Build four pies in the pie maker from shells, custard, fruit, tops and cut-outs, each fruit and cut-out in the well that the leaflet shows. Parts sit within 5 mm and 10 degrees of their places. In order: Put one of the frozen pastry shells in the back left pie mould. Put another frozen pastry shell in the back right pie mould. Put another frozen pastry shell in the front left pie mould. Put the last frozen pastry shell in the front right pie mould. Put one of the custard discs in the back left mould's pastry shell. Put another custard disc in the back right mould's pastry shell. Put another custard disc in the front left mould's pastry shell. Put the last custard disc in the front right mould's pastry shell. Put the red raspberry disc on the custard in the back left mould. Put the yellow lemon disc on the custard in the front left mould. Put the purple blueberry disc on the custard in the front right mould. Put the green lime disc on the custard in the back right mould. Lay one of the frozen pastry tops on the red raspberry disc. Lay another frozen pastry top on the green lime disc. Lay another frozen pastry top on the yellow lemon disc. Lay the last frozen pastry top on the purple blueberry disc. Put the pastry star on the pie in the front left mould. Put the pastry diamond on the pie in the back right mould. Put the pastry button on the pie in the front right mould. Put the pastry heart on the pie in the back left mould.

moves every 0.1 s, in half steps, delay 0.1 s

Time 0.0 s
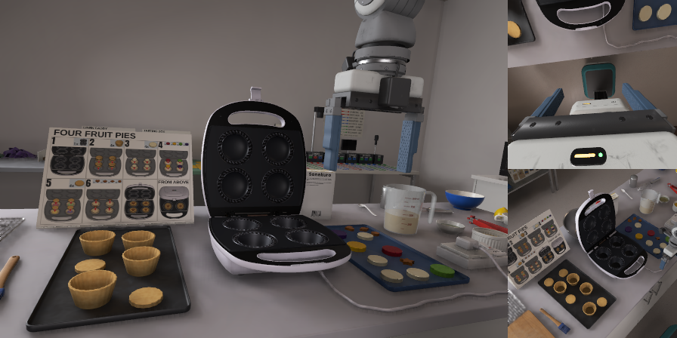C509 R542516364501600500596499528110e581433284

hold
B503500501
B511500504
B522500509
B532501516
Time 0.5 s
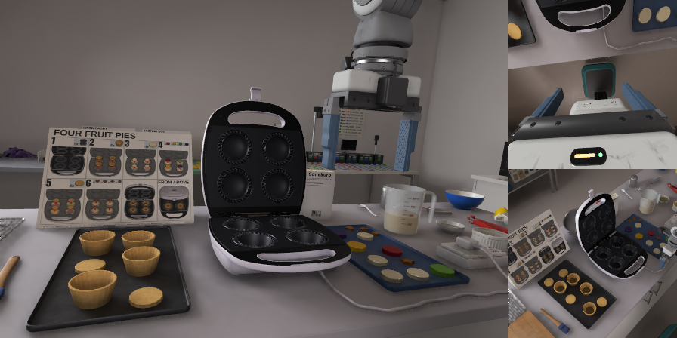C509 R541515367501600500596499528110e580433286

B540501522
B544501524
B546501526
B544501526
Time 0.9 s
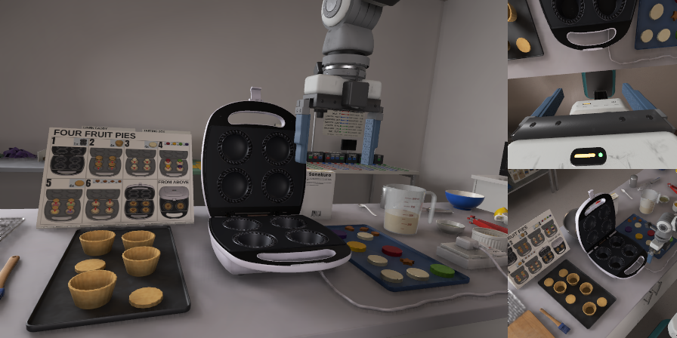C509 R533516381501600500595499531110e575433301

B539502524
B531502521
B521503514
B510503505
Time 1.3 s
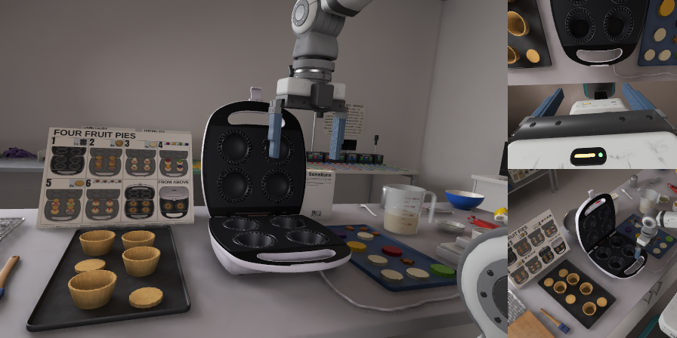C509 R523516393501600500593499536110e570433316

hold
hold
hold
hold
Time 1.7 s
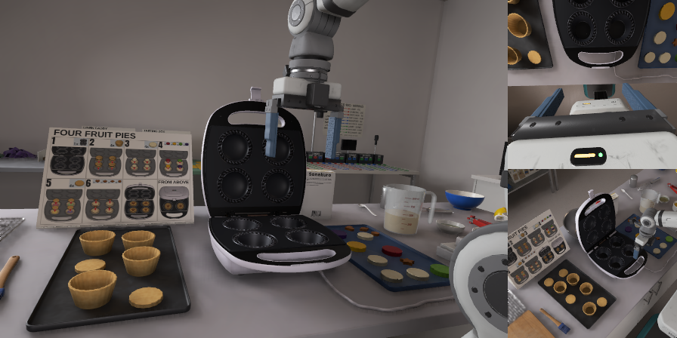C509 R523516394501600500593499537110e569433319

R481512503500500500476 B500500500
R458524507
R429544515498500501500
R408556520
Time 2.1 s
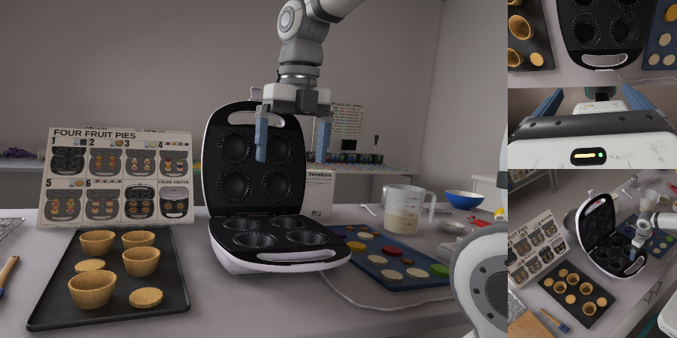C509 R517519395501600500593499537105e567433322

R396564522
R388568524
R385570523
R385570523
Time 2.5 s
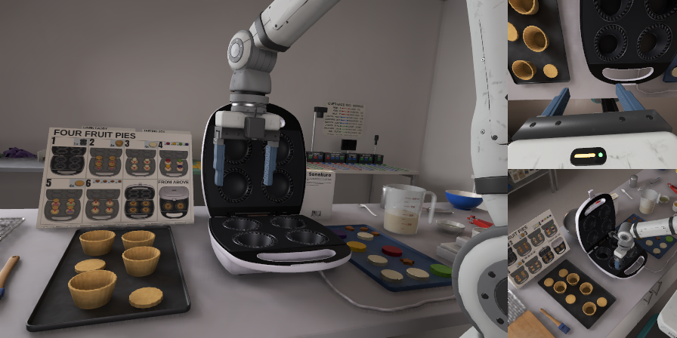C509 R495532400501600499593499537086e554435337

R387570522
R387570522
R385570523
R388570524
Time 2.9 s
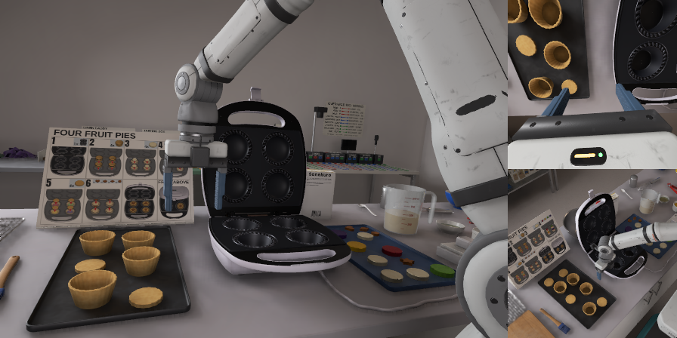C509 R471547404501600499593499537086e535443350

R400566522
R415558518
R440546511
R465536507
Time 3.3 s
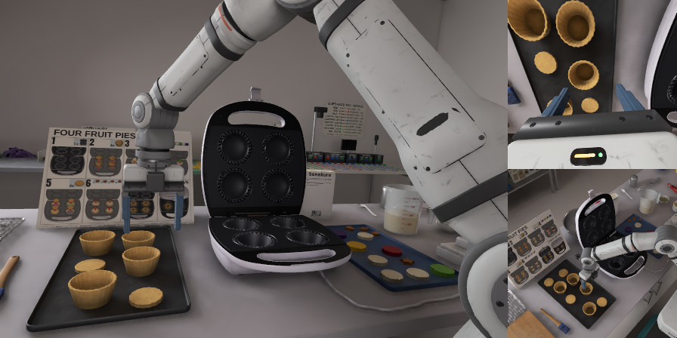C509 R451560408501600499593499537086e517456360

R487520505
R496506502501502502500
hold
hold
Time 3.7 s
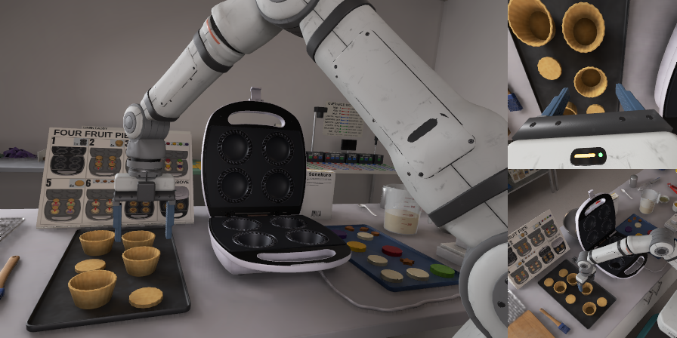C509 R448564409500600500593500536086e513460362

hold
hold
R497516499
R495532498500498500500
R496538500
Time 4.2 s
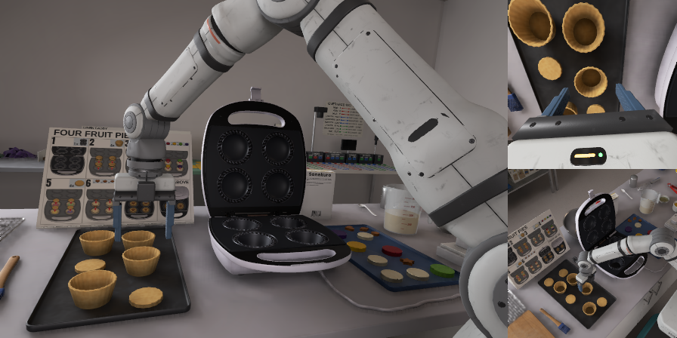C509 R448565409500600500593500536086e513460362

R498534501
R502524499
R500514500
R500506500
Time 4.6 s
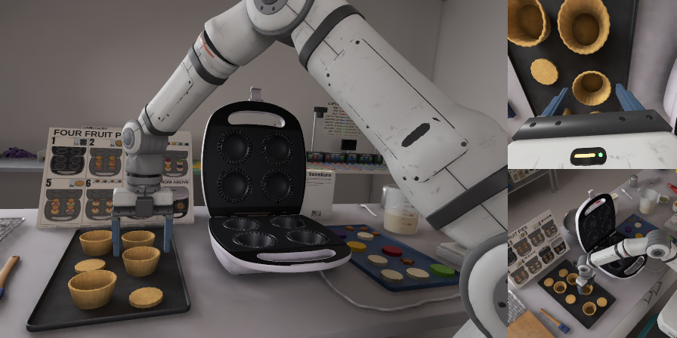C509 R447572409500600500593500537086e510463364

hold
hold
R499500498500500500484
hold
hold
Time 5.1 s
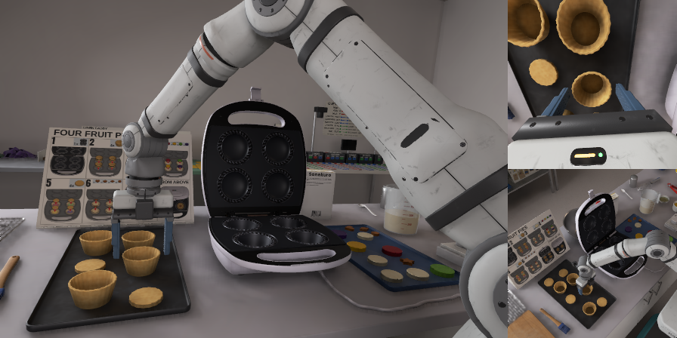C509 R447573409500600500593500537086e510463364

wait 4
R500500500500500500496
hold
hold
hold
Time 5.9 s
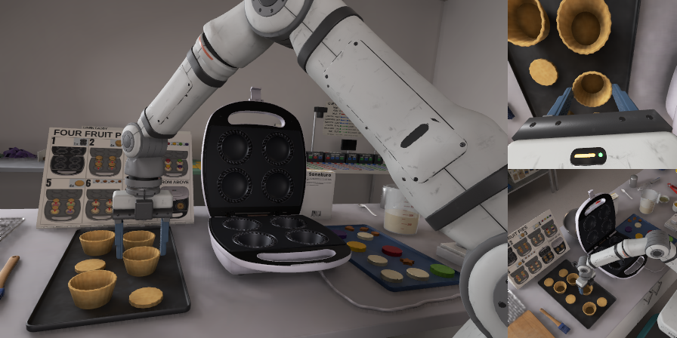C509 R447573409500600500593500537072e510463364

hold
R503482501
R504460503
R515436510
R529424521500502500500
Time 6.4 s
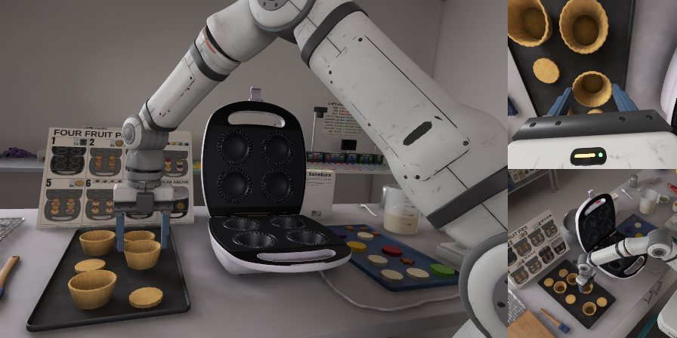C509 R448567409500600500593500537072e511462363

R551428541
R570440555500504500500
R584460564
R593474568502504499500
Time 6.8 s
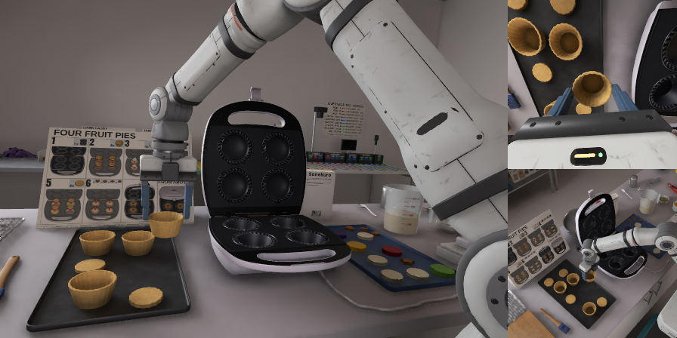C509 R460554418499600500594501535072e520455363

R595486572502504499500
R595492572
R595496572500504500500
R591496569
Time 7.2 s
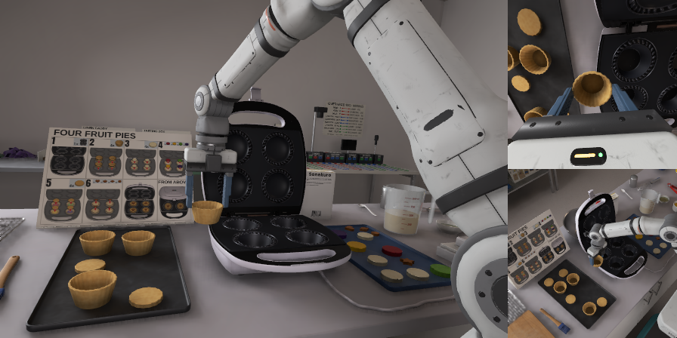C509 R479551433499600500594501533072e530452367

R583498562502504499500
R569504552
R546510535
R526514520
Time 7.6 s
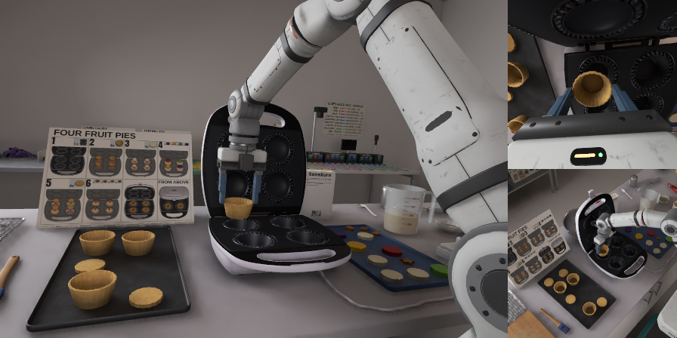C509 R495551446499600500595500531072e537453373

R514508509
R505502502
R500498500500502500500
hold
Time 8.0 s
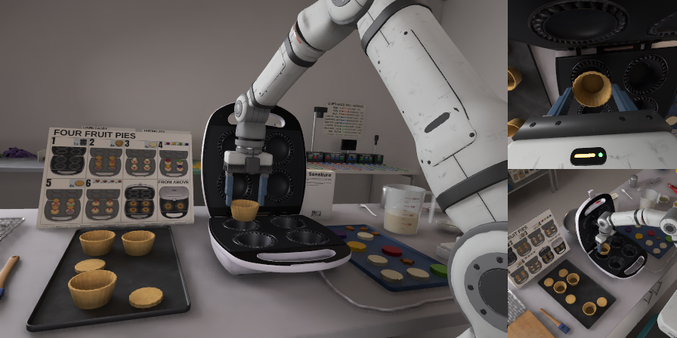C509 R498553447500600501595500531072e538454375

hold
R499506498
R497514499
R496526500499500498500
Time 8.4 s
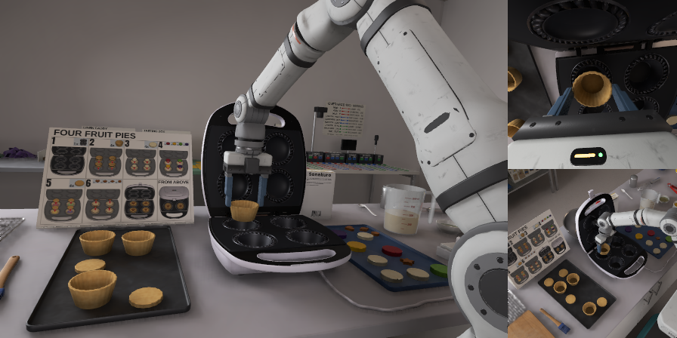C509 R497554447500600500595500530072e538454375

R496534500
R497536499
R499534498
R502526499
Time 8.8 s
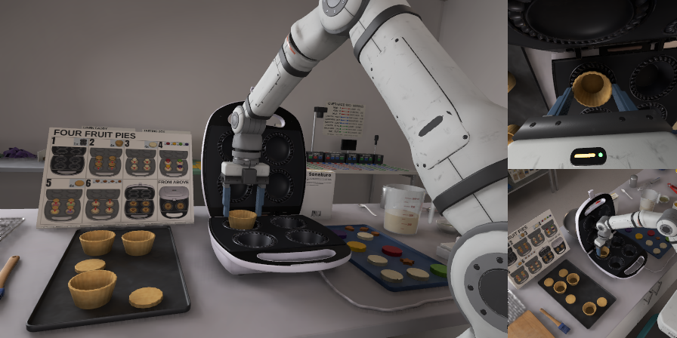C509 R497561447501600500595499530072e536456377

R502518499
R500508500
R500504500500500500514
R500502500
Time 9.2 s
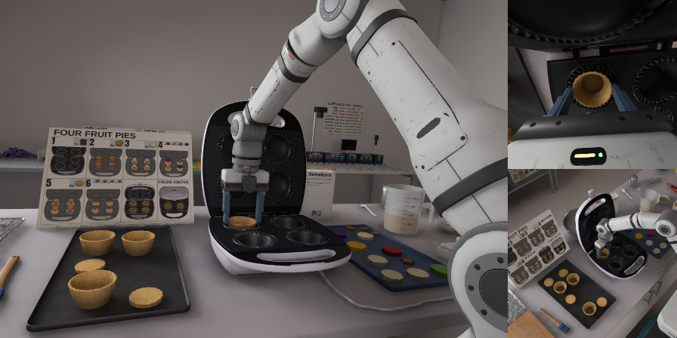C509 R497564447500600500595500530072e536458379

hold
hold
hold
hold
R495482496
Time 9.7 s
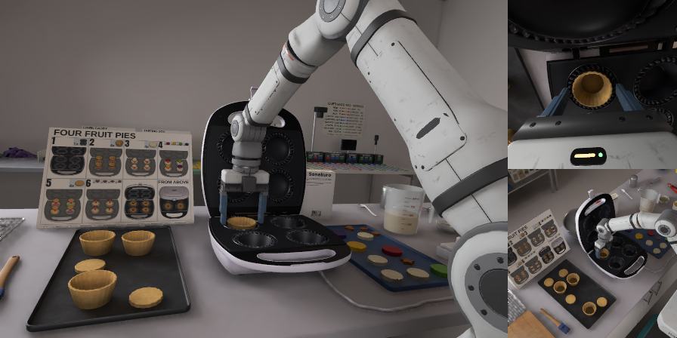C509 R497564447501600500595499530086e536458379

R489464488499500503500
R470458466
R451468442
R430482420
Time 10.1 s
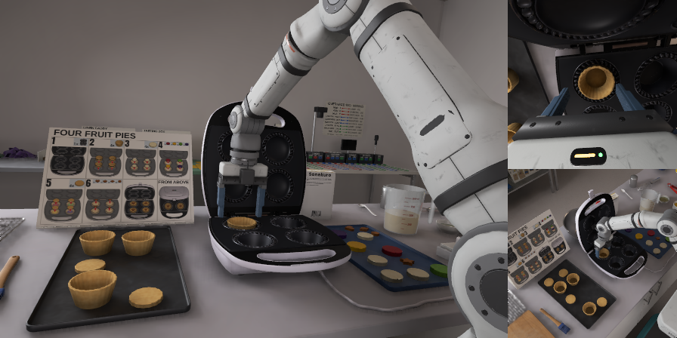C509 R494559444499600500595501530086e536455375

R419494407
R417502404
R415508405
R415510405
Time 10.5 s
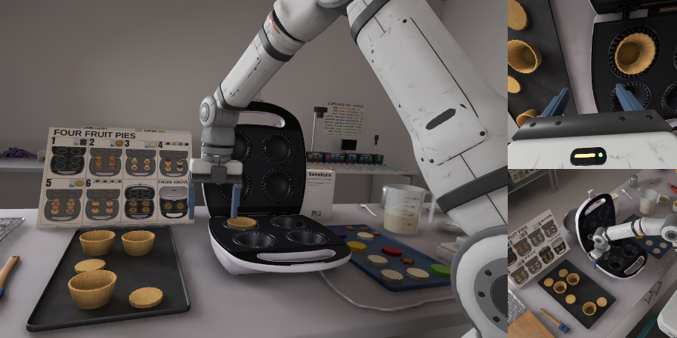C509 R478557426500600500595500530086e530451366

R414512403
R416510402
R417510404
R415512405
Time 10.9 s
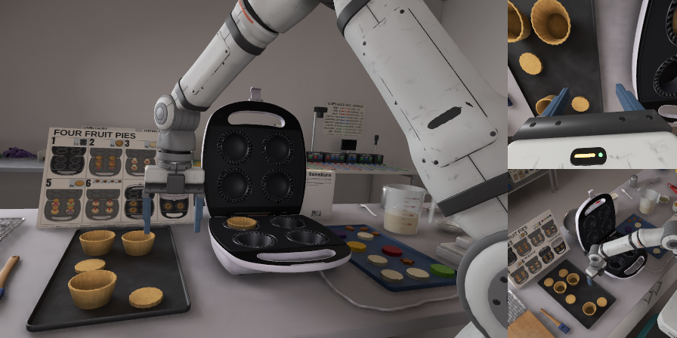C509 R461559406500600500595500530086e522451357

R416512407
R425514415
R437514429
R457518450
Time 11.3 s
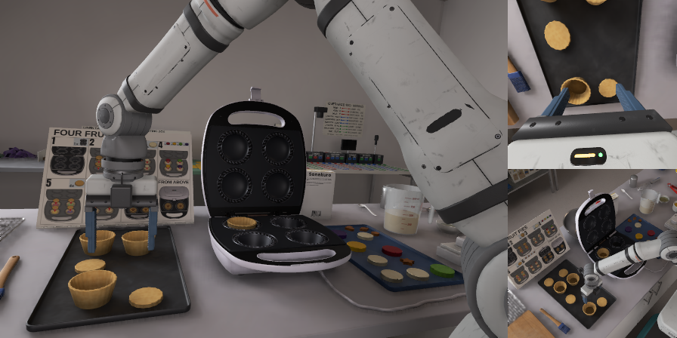C509 R444562386500600500595500530086e513454350

R475520470
R489512488
hold
hold
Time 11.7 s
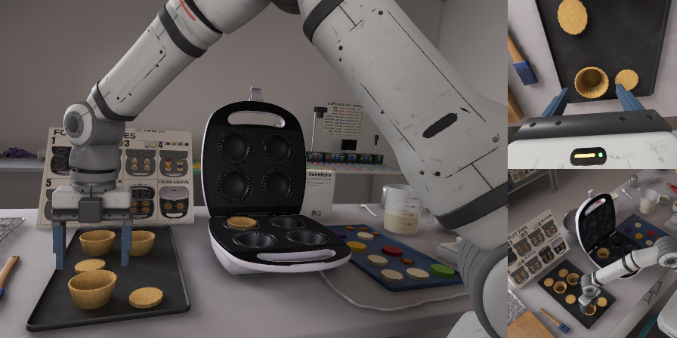C509 R437565379499600500595500530086e509456348

hold
R500500500
R500502500
R500514500499500498500
R499526503
R499532503
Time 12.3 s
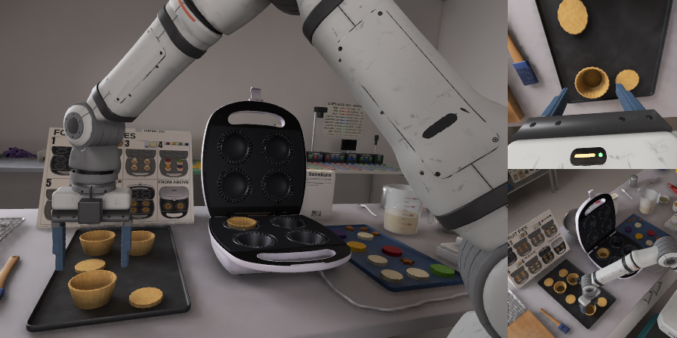C509 R437566379500600500595500530086e508457348

R499528503502500499500
R500520500
R500512500
hold
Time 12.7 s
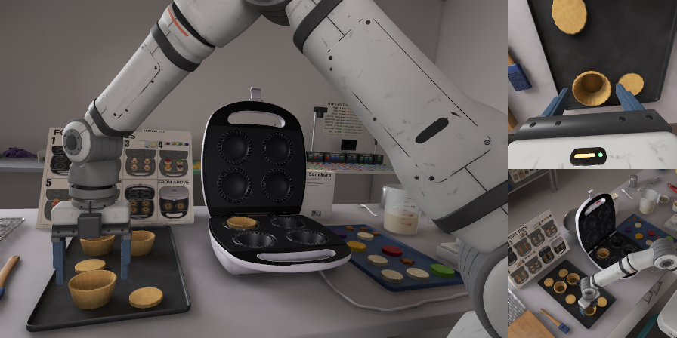C509 R437572379501600500595499530086e505460349

R500500500
R499500498500500500484
hold
R500500500
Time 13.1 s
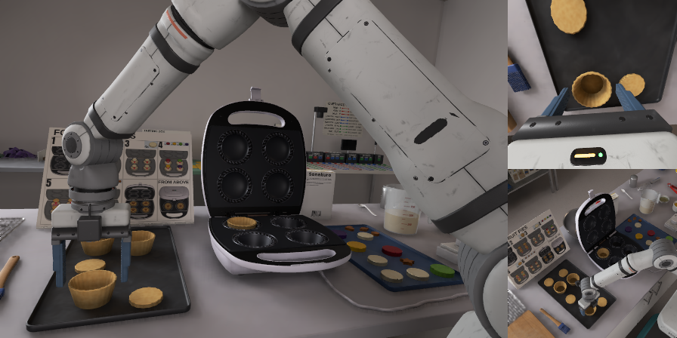C509 R437573379501600500595499530083e505460349

hold
R500500500500500500496
R500500500500500500496
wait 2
R504478503498500501500
R508454507499500503500
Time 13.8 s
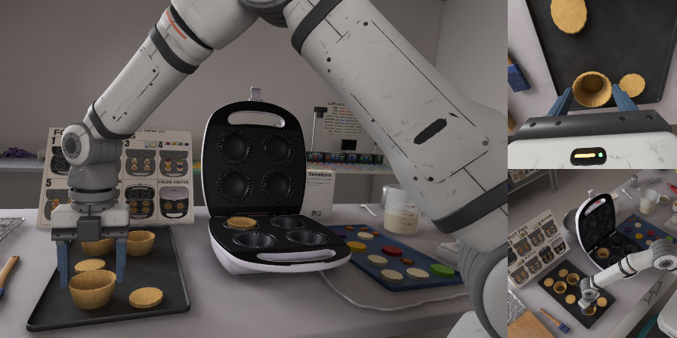C509 R437573379501600500595499530073e505460349

R529434525
R553432544
R578442565
R593458577
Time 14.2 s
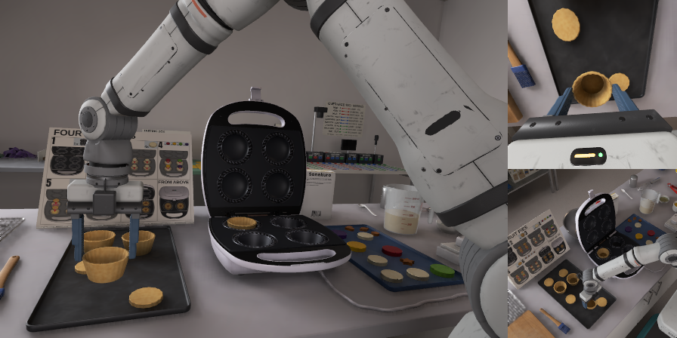C509 R443561384499600500595501530073e513454349

R600474585
R601482587
R603486586
R603486586
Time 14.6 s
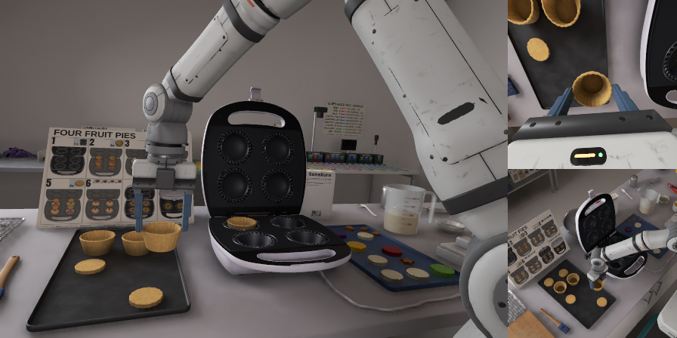C509 R463555401499600499595501530073e526448354

R603488586
R603488586
R604488588
R604488588
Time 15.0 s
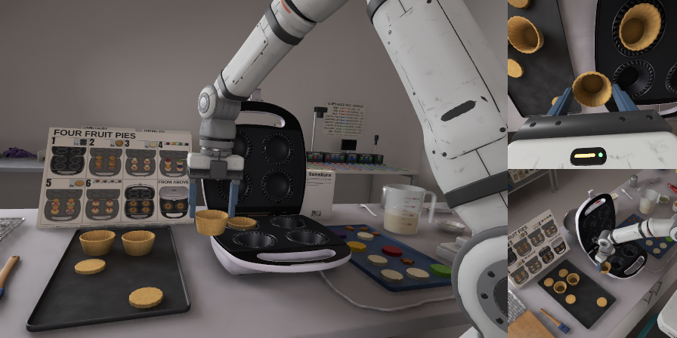C509 R484552419499600499595501530073e536446359

R602488588
R603488586
R603490586
R600496585
